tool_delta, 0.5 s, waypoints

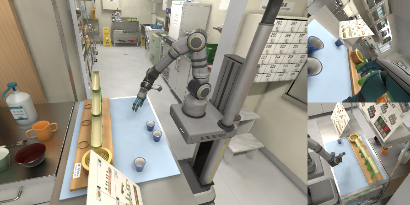R -55 518 753, -26 95 -19, -32 -28 -90, 67, tips 13 0 105, 18 79 106, 3 79 106. Base. Camera 651, 3 54 84, 100 -6 0

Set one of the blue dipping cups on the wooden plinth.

R597497547489532466501t500500500m500500500 B500500500
